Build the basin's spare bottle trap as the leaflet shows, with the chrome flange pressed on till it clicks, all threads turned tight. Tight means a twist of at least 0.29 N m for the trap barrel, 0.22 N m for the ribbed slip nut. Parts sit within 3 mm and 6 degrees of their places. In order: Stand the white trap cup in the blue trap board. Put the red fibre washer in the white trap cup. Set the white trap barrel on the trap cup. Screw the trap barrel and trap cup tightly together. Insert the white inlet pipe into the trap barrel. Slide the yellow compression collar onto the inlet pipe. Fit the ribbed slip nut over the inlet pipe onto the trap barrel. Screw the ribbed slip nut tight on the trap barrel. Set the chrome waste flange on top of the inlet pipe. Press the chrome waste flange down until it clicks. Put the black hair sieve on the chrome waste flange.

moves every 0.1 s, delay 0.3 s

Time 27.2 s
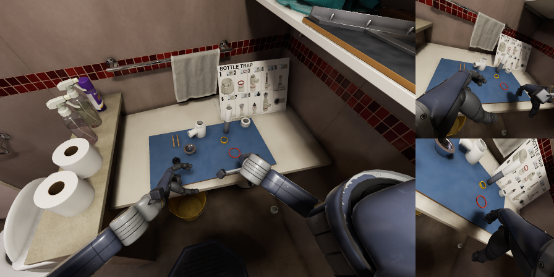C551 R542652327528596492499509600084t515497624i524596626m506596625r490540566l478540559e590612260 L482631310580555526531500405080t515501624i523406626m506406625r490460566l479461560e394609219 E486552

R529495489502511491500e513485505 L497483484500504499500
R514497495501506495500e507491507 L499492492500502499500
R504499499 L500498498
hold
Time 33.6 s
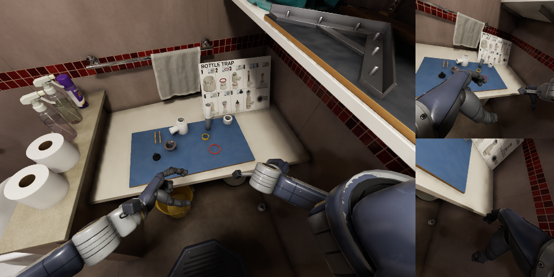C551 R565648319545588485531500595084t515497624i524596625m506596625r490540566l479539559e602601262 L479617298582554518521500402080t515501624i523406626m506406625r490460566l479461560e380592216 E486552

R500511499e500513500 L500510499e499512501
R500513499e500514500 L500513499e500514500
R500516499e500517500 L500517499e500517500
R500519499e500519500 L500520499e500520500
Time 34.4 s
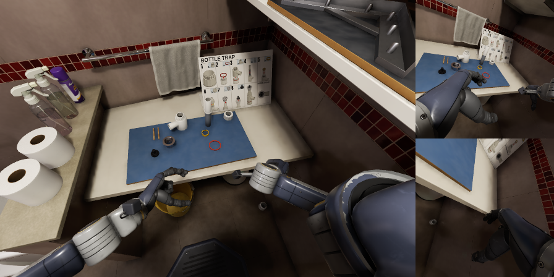C551 R564649319544588485531500595084t515497624i524596625m506596625r490540566l479539559e602601262 L479618298582554518521500402080t515501624i523406626m506406625r490460566l479461560e380592216 E486552

R500517499e500520499 L500518499e500519501
R501518499e500520500 L500518499e500519501
R501519499e500520500 L500519499e500520501
R500520499e500520500 L500520499e500520500
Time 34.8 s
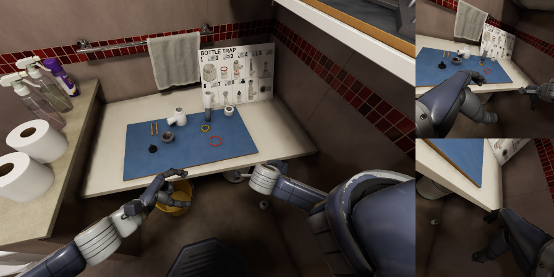C551 R564650319545588485531500595084t515497624i524596625m506596625r490540566l479539559e602601262 L479619298582554518521500402080t515501624i523406626m506406625r490460566l479461560e381593215 E486552

R500520499e500520500 L500520499e500520500
R500521499e500520500 L500521499e500521500
R500519499e500521500 L500520499e500520500
R500520499e500520500 L500520499e500520500
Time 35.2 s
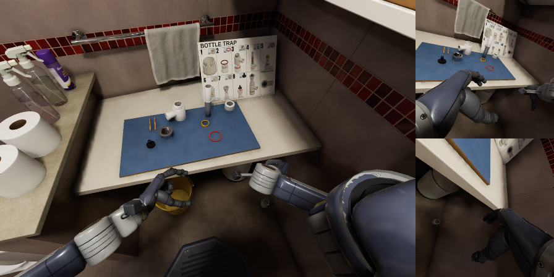C551 R565650319544588485531500595084t515497624i524596625m506596625r490540566l479539559e602601262 L479619298582554518521500402080t515501624i523406626m506406625r490460566l479461560e381593216 E486552

R500520499e500520500 L500519499e500520500
R500519500e500520500 L500518499e500520501
R500518500e500520500 L500518499e500520501
R500520499e500520500 L500520499e500520500
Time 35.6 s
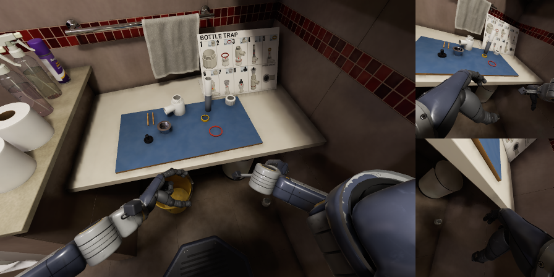C551 R565650319544588485531500595084t515497624i524596625m506596625r490540566l479539559e602601262 L479619298582554518521500402080t515501624i523406626m506406625r490460566l479461560e381593215 E486552

R500520499e500520500 L500520499e500520500
R500519499e500520500 L500519499e500520500
R500518499e500520500 L500519499e500520501
R500520499e500520500 L500521499e500520500
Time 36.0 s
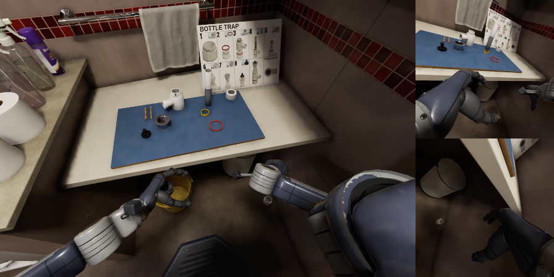C551 R565650319544588485531500595084t515497624i524596625m506596625r490540566l479539559e602601262 L479619298582554518521500402080t515501624i523406626m506406625r490460566l479461560e381593215 E486552

R500520499e500520500 L500520499e500520500
R500519499e500520500 L500519499e500520501
R500519500e500520500 L500519499e500520501
R500519500e500520500 L500519499e500520501
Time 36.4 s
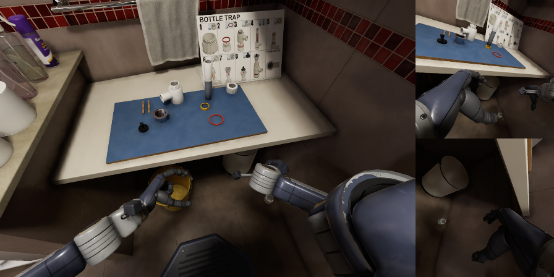C551 R565650319545588485531500595084t515497624i524596625m506596625r490540566l479539559e602601262 L479619298582554518521500402080t515501624i523406626m506406625r490460566l479461560e381593215 E486552

R500520499e500520500 L500520499e500521500
R500521499e500521500 L500521499e500521500
R500520499e500521500 L500521499e500521500
R500520499e500521500 L500520499e500521501
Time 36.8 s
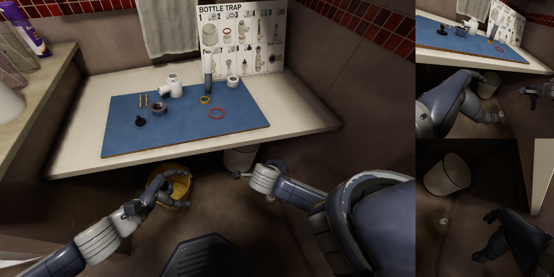C551 R565650319544588485531500595084t515497624i524596625m506596625r490540566l479539559e602601262 L479619298582554518521500402080t515501624i523406626m506406625r490460566l479461560e381593216 E486552

R500521499e500521500 L500521499e500521500
R500520500e500521500 L500520500e500521501
R500519500e500520500 L500519500e500521501
R500519499e500520500 L501519499e500520500
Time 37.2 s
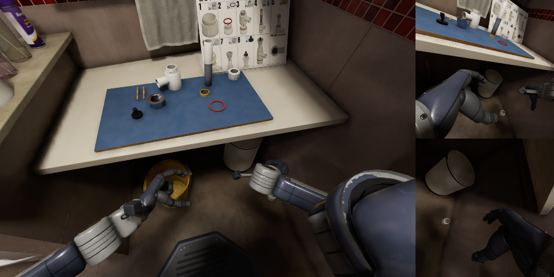C551 R564650319544588485531500595084t515497624i524596625m506596625r490540566l479539559e602601262 L479619298582554518521500402080t515501624i523406626m506406625r490460566l479461560e381593215 E486552

R500519499e500519500 L501519499e500520500
R500519499e500519500 L500519499e500519500
R500519499e500519500 L500519499e500519500
R501518500e500519500 L500519499e500519500
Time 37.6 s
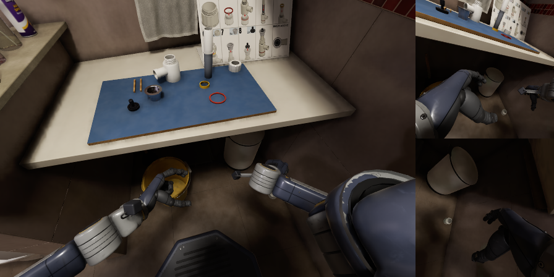C551 R564650319545588485531500595084t515497624i524596625m506596625r490540566l479539559e602601262 L479619298582554518521500402080t515501624i523406626m506406625r490460566l479461560e381593216 E486552

R501518500e500520500 L500518499e499519501
R500516499e500520500 L500516499e498519502
R500513499e500519500 L500513499e498517503
R500510499e500513500 L500510499e499512502
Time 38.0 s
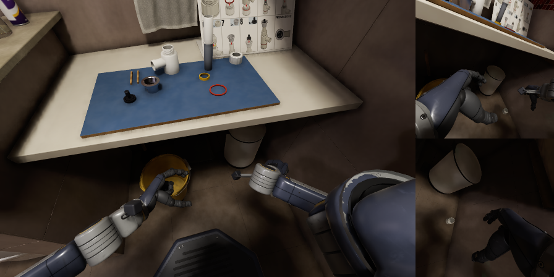C551 R565650319545588485531500595084t515497624i524596625m506596625r490540566l479539559e602601262 L479619298582554518521500402080t515501624i523406626m506406625r490460566l479461560e381593216 E486552

R500507500e500508500 L500507500e500508500
Re500504500 Le500504500
hold
L500501499
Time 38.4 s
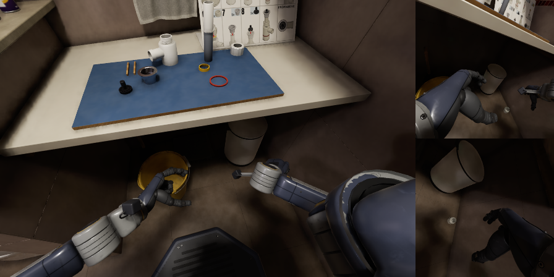C551 R565648319545588485531500595084t515497624i524596625m506596625r490540566l479539559e602601262 L479617298582554518521500402080t515501624i523406626m506406625r490460566l479461560e380592216 E486552

R500501499 L500501499
hold
hold
L500501499
